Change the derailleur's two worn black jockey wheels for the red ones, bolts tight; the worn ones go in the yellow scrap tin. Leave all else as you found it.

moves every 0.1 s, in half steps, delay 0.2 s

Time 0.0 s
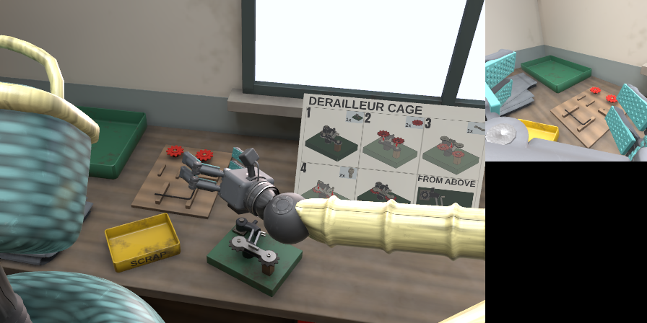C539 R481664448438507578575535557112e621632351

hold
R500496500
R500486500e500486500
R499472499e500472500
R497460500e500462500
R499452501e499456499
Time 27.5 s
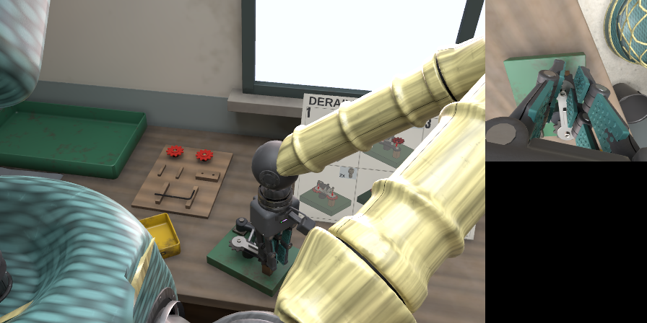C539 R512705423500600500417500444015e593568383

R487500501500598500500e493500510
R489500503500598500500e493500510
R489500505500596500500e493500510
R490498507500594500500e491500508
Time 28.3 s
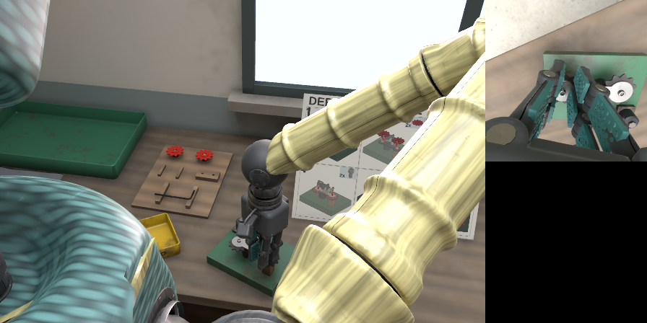C539 R508705424500600500436500577015e589567387

hold
R500500500500488500500
R502500496500458500500
R504500493500430500500e507500493
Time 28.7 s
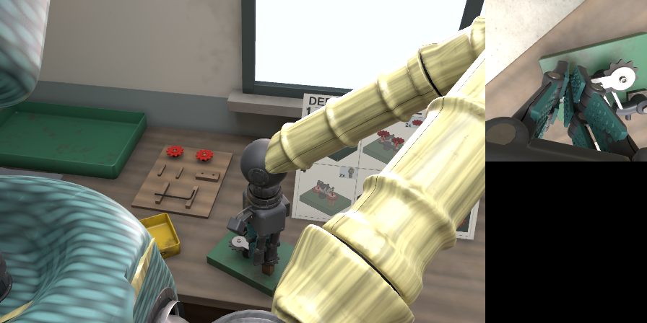C539 R507705425500600500458500591007e589568387

R507500493500412500500e510504490
R509500495500406500500e510502490
R510500496500404500500e507500490
R510500499500404500500e506500492
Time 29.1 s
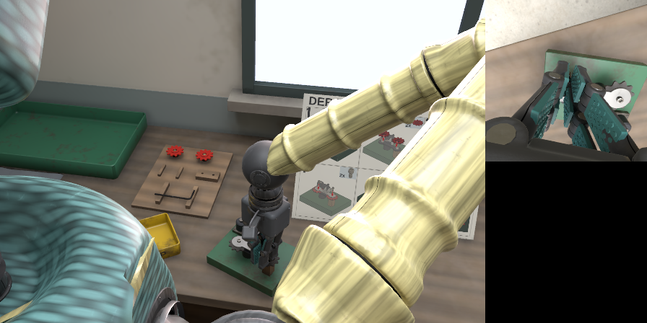C539 R508705424500600500427500568007e590568386

R511500500500404500500e506500492
R510500502500402500500e506500494
R510500505501402499500e504500496
R508500506501404499500e504502496
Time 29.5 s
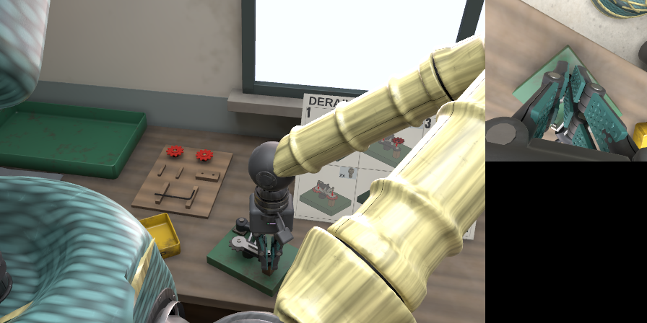C539 R511705423499600500400499492007e592568383

R507500507500404500500e503502497
R505500509500404500500
R504500510500402500500e499500501
R503500511501402499500e503506500
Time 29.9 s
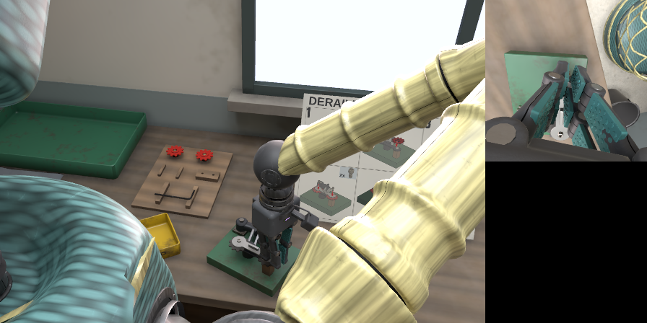C539 R513705424500600500432500426007e593568382

R500500511503404500500e500506503
R498500513501404501500e498504504
R495500513500402500500e497504506
R494500511500400500500e497504506
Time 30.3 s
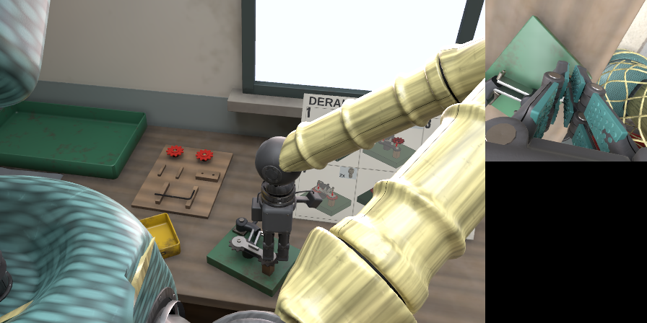C539 R514705426500600500500500400007e593569383

R491500511501400501500e496504507
R490500510501400501500e497504508
R490500507501402501500e498506507
R489500505501410501500e497504506
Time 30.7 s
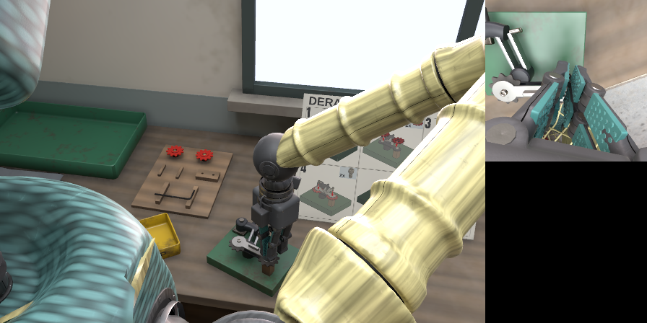C539 R513705429500600499569499428006e592569384

R491500503501428501500e498504504
R494500503501460501500
hold
hold
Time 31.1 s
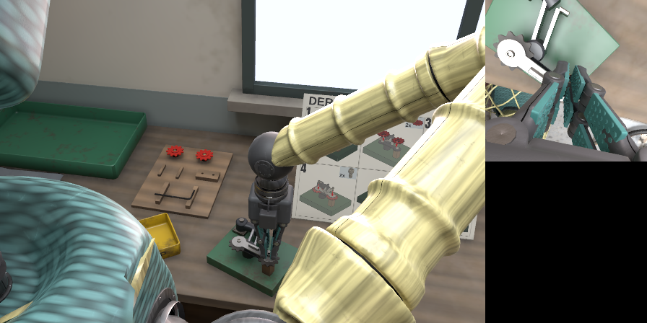C539 R511705430501600500599499487006e591570386

R500500500500500500500
hold
hold
hold
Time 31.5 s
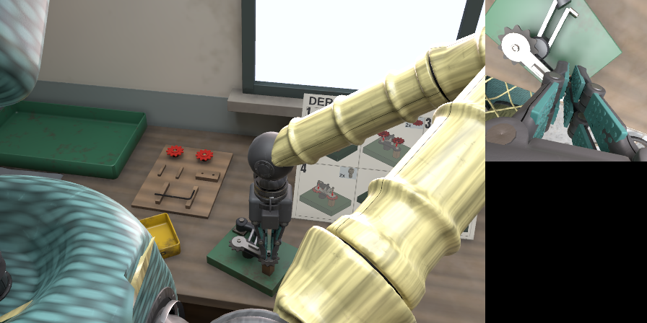C539 R511705430500600500600500493006e592570386

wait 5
R500500500500500500510
R500500500500500500508
hold
hold
R500498500500514500500
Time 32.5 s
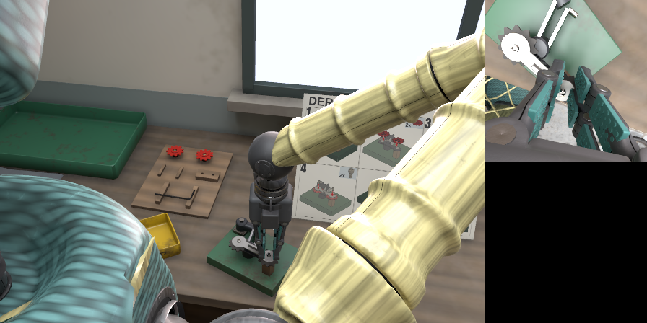C539 R511705430500600500600500492016e592570386

R503498497500546500500
R506500497500574500500e503498494
R509500495500590500500e506500492
R510500493500598500500e506498492
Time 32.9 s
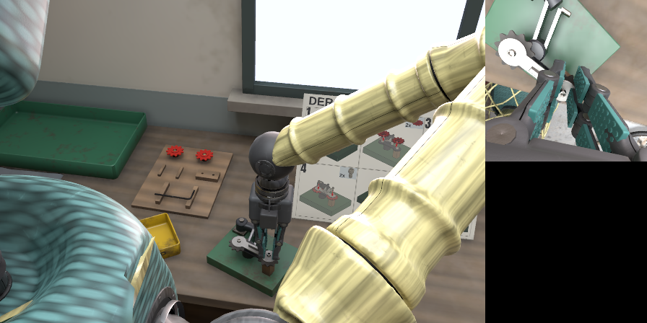C539 R511705430500600500597500476015e591569385

R507500490501600499500e504498493
R505500490499600499500e503498494
R503500489500600500500e500496494
R502498490500598500500e499496496
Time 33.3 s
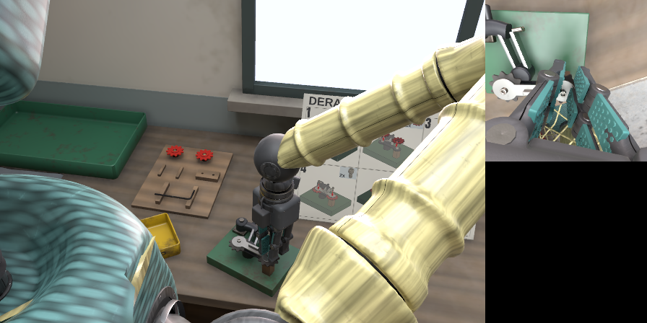C539 R513705428500600500557500418015e593569384

R500498489500598500500e502498496
R497500489499598499500e501498499
R495500489499596499500e499498501
R493500490500596500500e496496501
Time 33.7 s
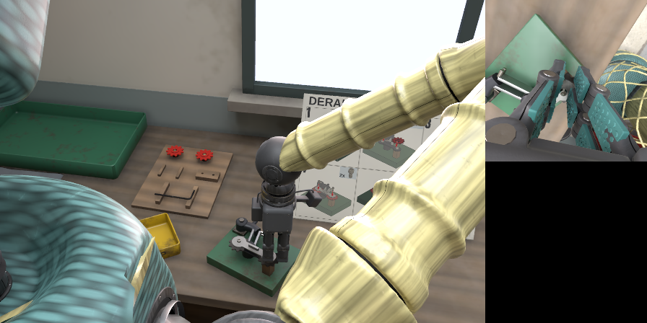C539 R514705426500600500485500401015e593568382

R492500491500596500500e493496504
R490500493500596500500e494500506
R487498495500598500500e493500507
R489500497500598500500e496502507
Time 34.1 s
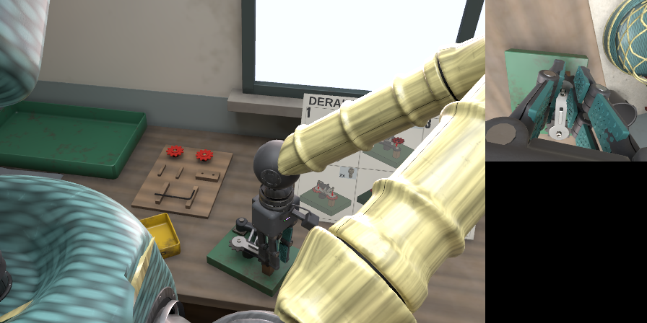C539 R512705423500600500422500438015e593567383

R489500500499596499500e493502510
R489500500499596499500e491500511
R489500503500596500500e490498510
R489498505500596500500e490498510
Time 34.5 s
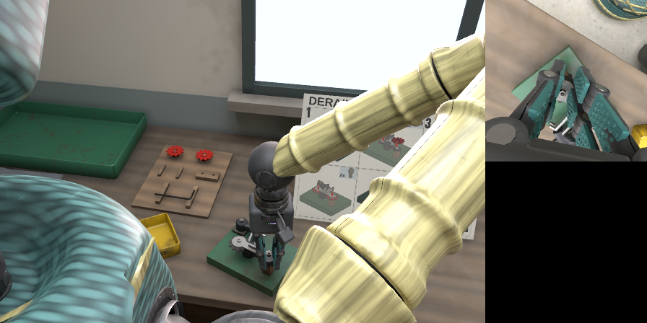C539 R510705423500600500400500507015e591568384

R490498507500594500500e494502508
R491500508500588500500e496502507
R496500507500570500485e494500506
R497500503500536500500e499500501
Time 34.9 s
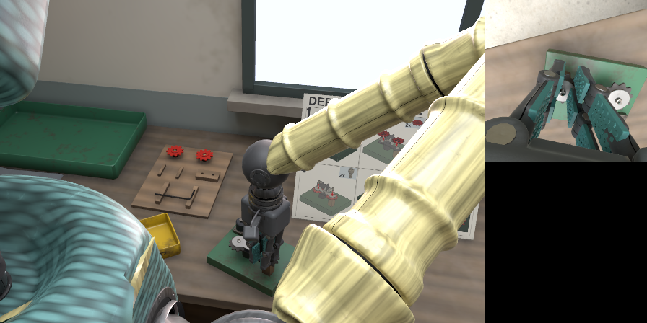C539 R508705424500600500431500572015e589567387

hold
hold
R499500499500486500500
R502500496500456500500
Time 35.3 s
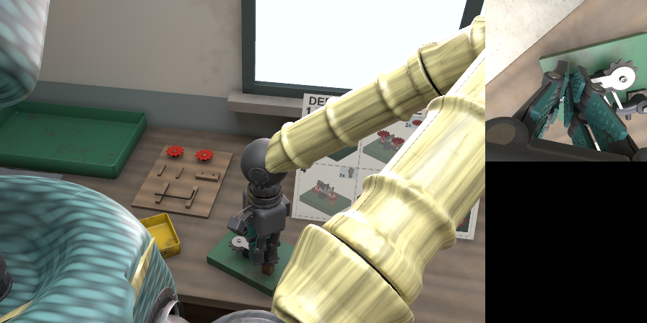C539 R507705425500600500458500591007e589567387

R504500493500426500500e507502493
R506500492500410500500e512504492
R507500493500406500500e510502490
R509500495500404500500e507500490
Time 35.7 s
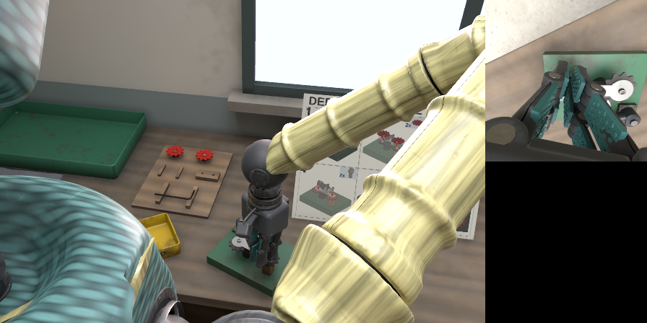C539 R508705424500600500432500573007e589567386

R509500497500404500500e506498492
R510500499500404500500e507500493
R510500502500402500500e507502493
R510500505499402499500e506502494
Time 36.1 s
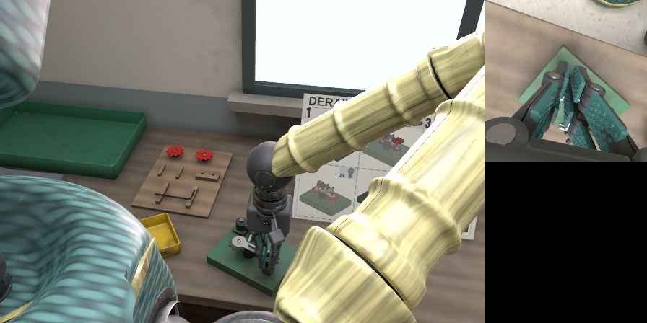C539 R510705423500600501400500509007e591567384

R508500506499404499500e503502497
R507500507500404500500e503500497
R505500509501402501500e501500499
R504500510501402501500e501502499
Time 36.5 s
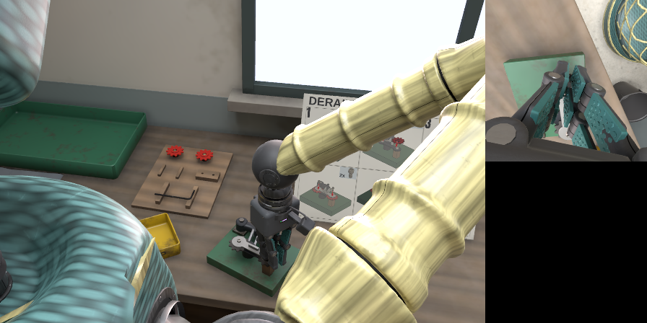C539 R512705423500600500416500446007e593568383

R503500511501404499500e503502500
R500500511501404499500e500504503
R498500513501404501500e500504503
R497500511501402501500e498504504
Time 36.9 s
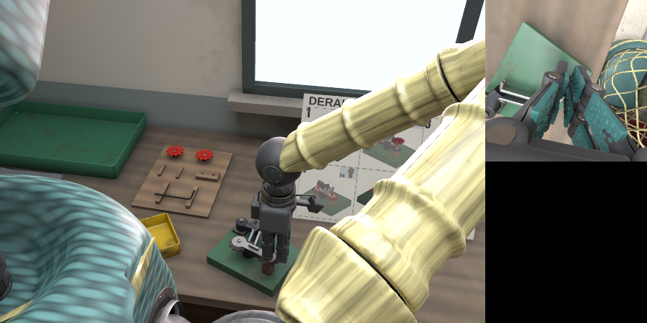C539 R514705425500600500475499403007e593568382

R494500511501400501500e496502507
R493500510500400500500e494504508
R488500508500398500500e495506510
R490500507501402501500e496502507
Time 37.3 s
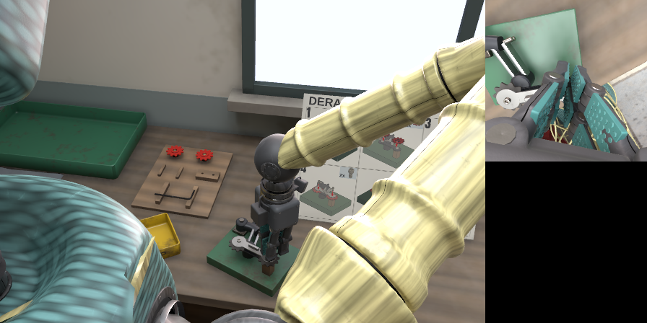C539 R513705428500600500548500412007e593569384

R490500504501412501500e497504506
R491500503501430501500e498506504
R494500503500464500500e500504503
hold
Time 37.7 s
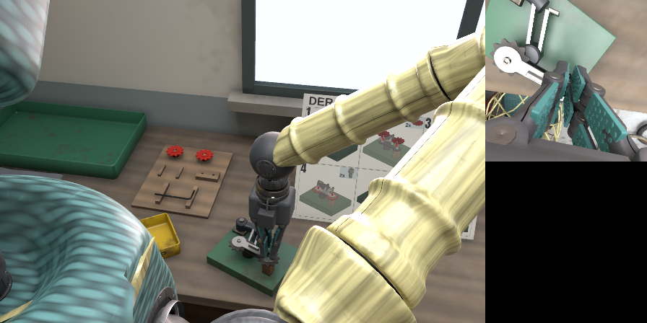C539 R511705430500600500597500476006e591570386

R499500501501500501500
hold
hold
R499500501500500500510
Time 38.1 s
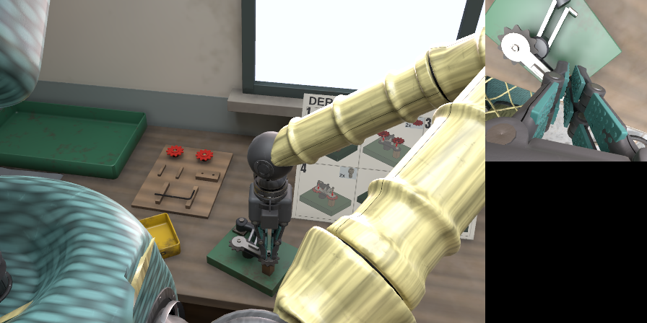C539 R511705430500600500600499492006e592570386

R499500501500500500508
hold
hold
R501500499500514500500
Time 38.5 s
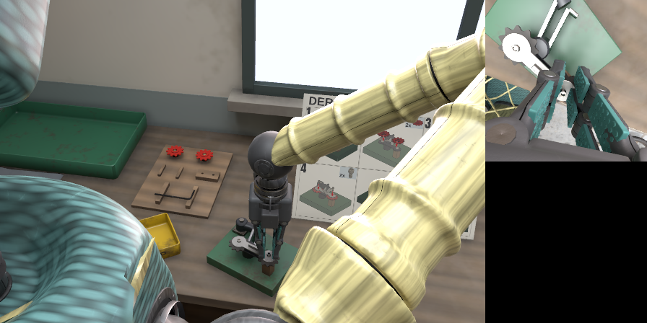C539 R510704430500600500600500492015e592570386

R504500499500544500500
R507498496500574500500e504496493
R509498495500590500500e506496492
R510500493500598500500e502496493
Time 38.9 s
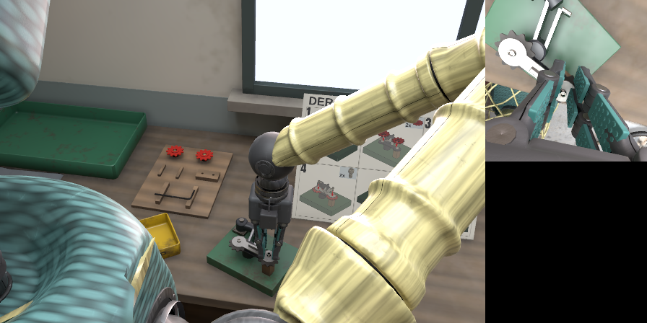C539 R511705430500600500599500483015e592570385

R507500490499602499500e506496492
R505500490499600499500e504498493
R503500489501600499500e504496493
R502498487501598499500e499494496
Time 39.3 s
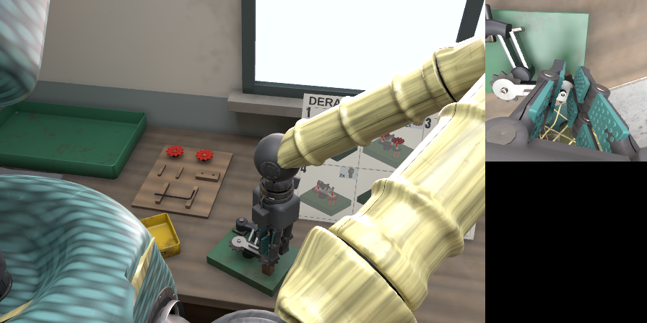C539 R513705428500600500557500418015e593569384

R500498489500596500500e497494497
R496500490500596500500e499496499
R495500489500598500500e496498501
R493500490499598499500e500498503
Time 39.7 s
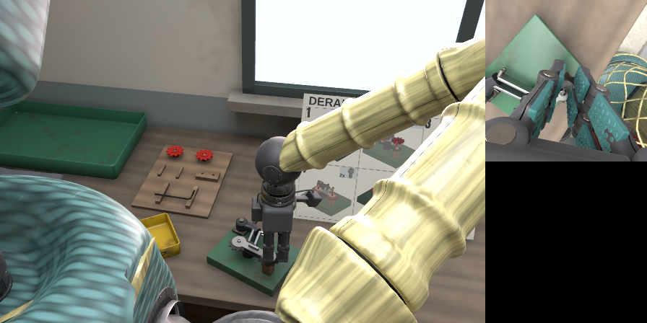C539 R514704426500600500485500401015e593568382

R492500491499596499500e497500506
R490500493500596500500e494498506
R490500495500598500500e494498506
R489500497500598500500e493498507
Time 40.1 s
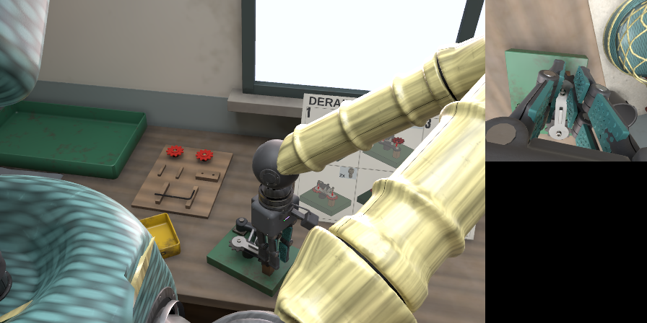C539 R512705423500600500422500437015e593568383

R487500498500596500500e491500508
R487498501500596500500e490500510
R489498503500596500500e493500510
R489500505500596500500e493500510
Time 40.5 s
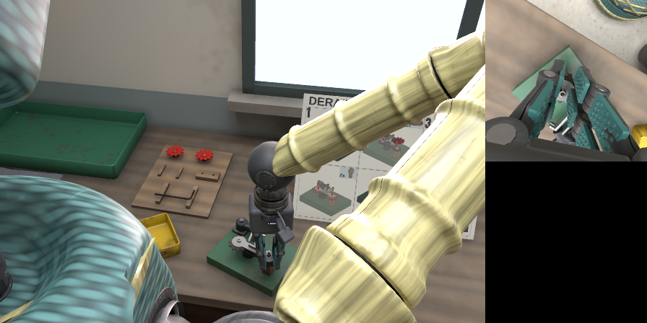C539 R510705423500600500400500507015e591567384

R490500507500594500500e494502508
R493500507500588500500e494500506
R496498507500570500485e494498506
R497500503500536500500e497500503
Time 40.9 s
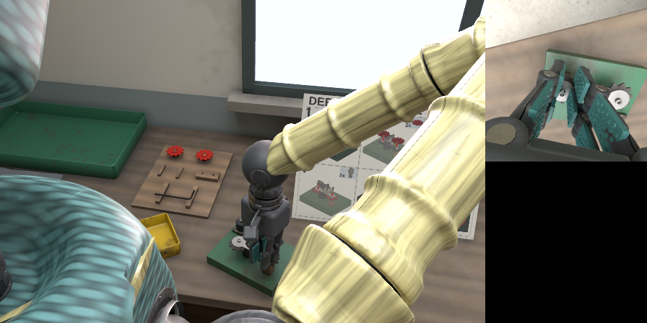C539 R508705424500600500425500566015e589567387

R499500501
hold
R499500499500486500500
R502500496500456500500
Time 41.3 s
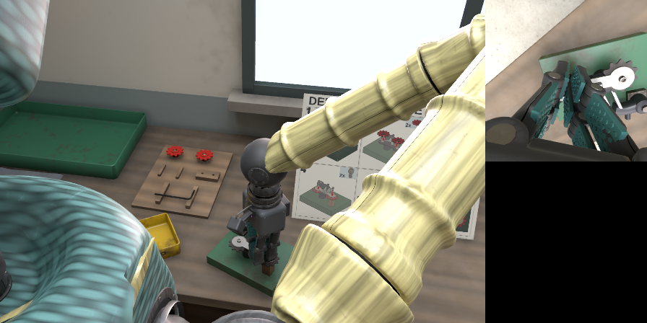C539 R507704425500600500458500591007e588567387

R504500493500428500500e507502493
R507500493500412500500e513506490
R509500495500404500500e509502492
R510500496500404500500e509500492
